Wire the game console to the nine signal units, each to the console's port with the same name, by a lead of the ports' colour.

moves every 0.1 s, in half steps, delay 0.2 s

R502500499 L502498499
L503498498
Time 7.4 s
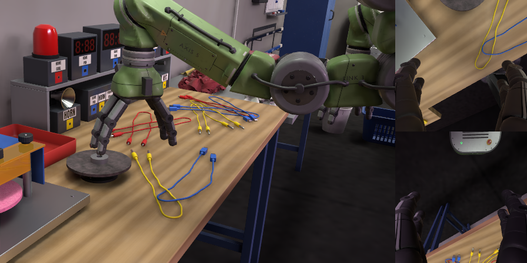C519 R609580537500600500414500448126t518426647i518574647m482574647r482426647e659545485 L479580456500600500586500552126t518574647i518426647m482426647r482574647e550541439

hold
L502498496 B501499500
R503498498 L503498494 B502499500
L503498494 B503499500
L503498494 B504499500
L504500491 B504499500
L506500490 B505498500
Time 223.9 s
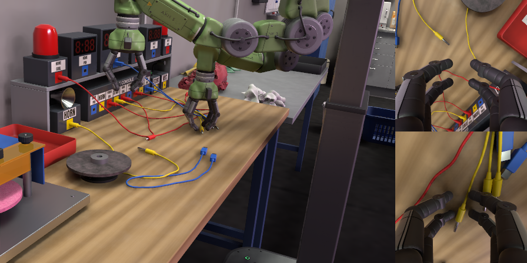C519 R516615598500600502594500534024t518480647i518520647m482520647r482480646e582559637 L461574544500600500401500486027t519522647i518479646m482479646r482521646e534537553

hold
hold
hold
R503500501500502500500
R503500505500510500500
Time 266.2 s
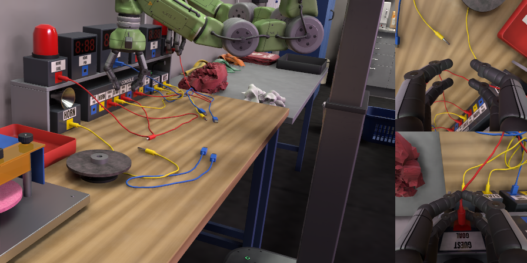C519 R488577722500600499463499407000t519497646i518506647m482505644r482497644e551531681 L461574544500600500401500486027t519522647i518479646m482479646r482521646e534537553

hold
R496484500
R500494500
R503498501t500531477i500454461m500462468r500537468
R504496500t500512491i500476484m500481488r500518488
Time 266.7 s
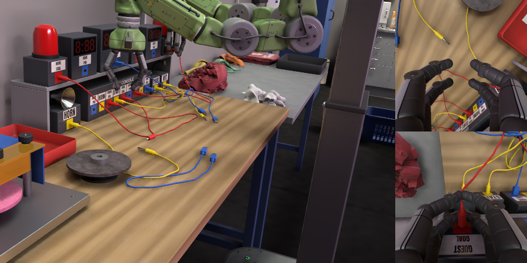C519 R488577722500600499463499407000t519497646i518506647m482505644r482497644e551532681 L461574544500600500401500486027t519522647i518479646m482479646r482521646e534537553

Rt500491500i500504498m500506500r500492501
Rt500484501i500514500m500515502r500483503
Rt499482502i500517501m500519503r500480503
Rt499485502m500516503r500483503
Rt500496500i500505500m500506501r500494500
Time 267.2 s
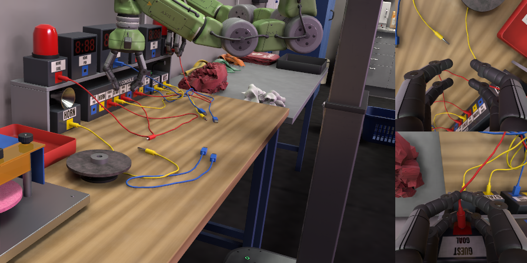C519 R488577722498600500463500407009t519486646i518512646m482512645r482488646e552532680 L461574544500600500401500486027t519522647i518479646m482479646r482521646e534537553

Rt500501500m500500501r500501500
Rt500503500i500498500m500497500
Rr500502500
R503498498
Rt500501500
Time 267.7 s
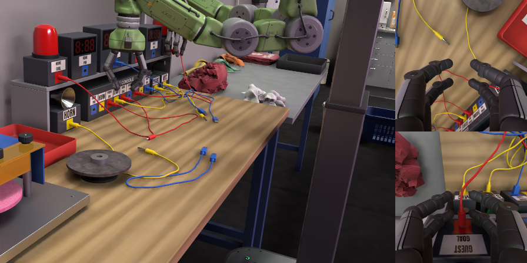C519 R488577722498600500463500407025t518479647i518520646m482520647r482480647e552532680 L461574544500600500401500486027t519522647i518479646m482479646r482521646e534537553

R505498497
R515492494
R524486493502500499500
R525486492
R521490492
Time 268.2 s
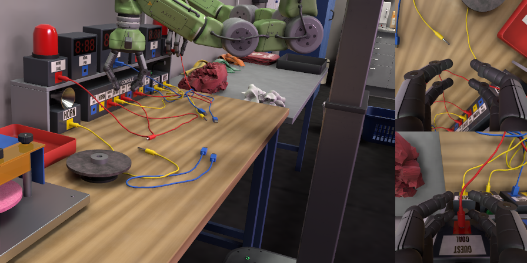C519 R490576721498600501463500407023t518481647i518519646m482520647r482480647e554533679 L461574544500600500401500486027t519522647i518479646m482479646r482521646e534537553

R511494496
hold
hold
Rt500501500i500499500m500498500r500501500
Rt500505498i500494498m500493497r500506498
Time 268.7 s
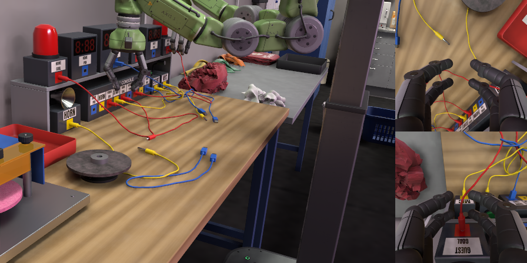C519 R493574720498600501463500407023t518481647i518519646m482520647r482480647e556533678 L461574544500600500401500486027t519522647i518479646m482479646r482521646e534537553

R504498500t500503500i500498500m500496500r500503500
Rt500505500i500496500m500495500r500504500
R503498498i500497501r500503501
Rt500504500m500496500r500504500
Rt500505500i500496500m500495500r500505500
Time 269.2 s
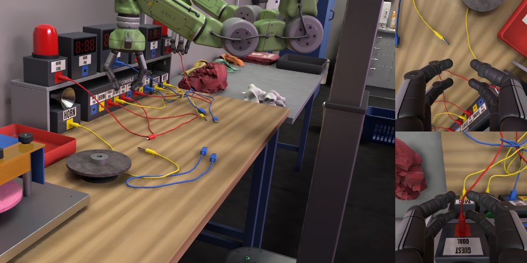C519 R493575720499600501463500407015t518485646i518516646m482515647r482484646e556533678 L461574544500600500401500486027t519522647i518479646m482479646r482521646e534537553

Ri500495500m500495500r500505500
Rt500504500i500495500m500495500r500504500
Rt500504500i500495500m500495500r500505500
Rt500504500i500495500m500500499r500500499
Rt500504500i500495500m500500499r500500499
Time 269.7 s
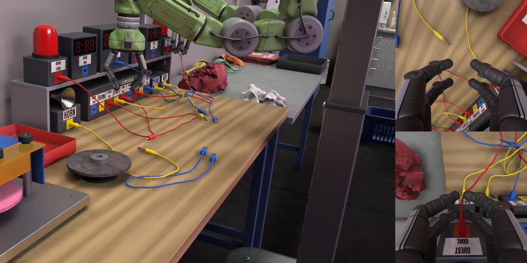C519 R493574720499600501463500407002t518491646i518510647m482510647r482489647e556533678 L461574544500600500401500486027t519522647i518479646m482479646r482521646e534537553

Rt500505500i500495500r500500499
Rt500505500i500494500
Rt500506499i500493499r500500501
Rt500504497i500492496m500494498r500505498
Rt500504497
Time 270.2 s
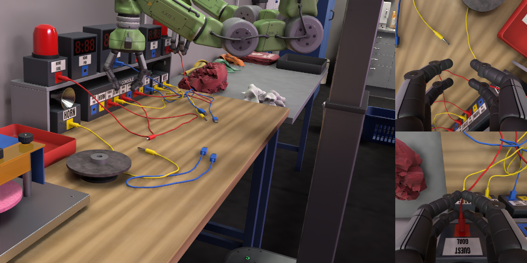C519 R493575720499600501463500407000t518495648i518507649m482510647r482489646e556533678 L461574544500600500401500486027t519522647i518479646m482479646r482521646e534537553

Rt500506497i500490496m500492498r500507498
R500498500t500509497i500488495m500490497r500509497
R494498501t500510496i500486494m500488496r500511496
R486498504
R481498507m500489495
R477496509
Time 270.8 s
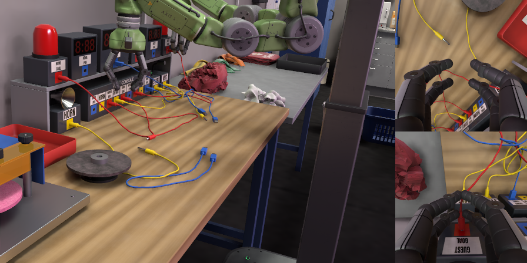C519 R492575720499600501463500407000t518495647i518506648m482508647r482490647e555532679 L462573544499600500401499486027t519522647i518479646m482479646r482521646e534537553

hold
hold
hold
R485498506
Rt500506497i500491496m500494497r500506498
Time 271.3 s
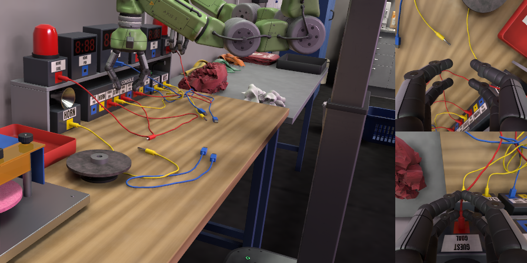C519 R491574720499600500463500407000t518495647i518506648m482509647r482490647e553531680 L462573544499600500401499486027t519522647i518479646m482479646r482521646e534537553

Rt500505497i500492496
hold
R492498502t500502498i500495497m500495498r500504498
R503498498t500494499i500504498m500501499r500498499
R505498497t500486500i500512500m500508500r500492500
R505498497t500485500i500515500m500510500r500491500
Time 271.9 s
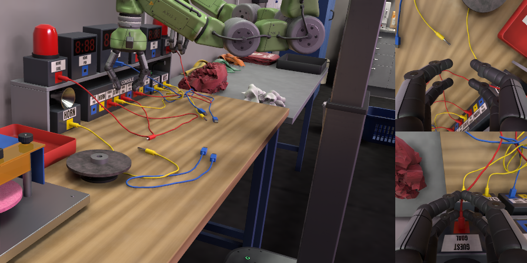C519 R491574720499600501463500407000t518493647i518507647m482509647r482489646e554532679 L462573544499600500401499486027t519522647i518479646m482479646r482521646e534537553

Rt500490500i500512500m500510500r500491500
Ri500506500m500505500r500495500
R506494499r500498500
R508494498
R504498500i500499500r500501500
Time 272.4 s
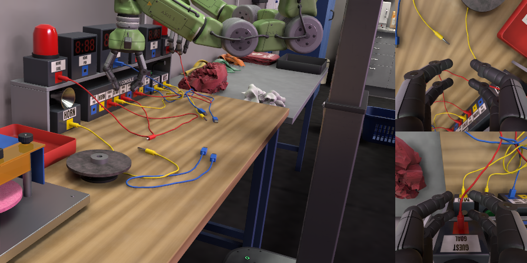C519 R492574720498600501464500407025t518479646i518521647m482520646r482480646e555532678 L461574544499600500401499486027t519522647i518479646m482479646r482521646e534537553

R498502501t500501500
R498504501
hold
R502498499
hold
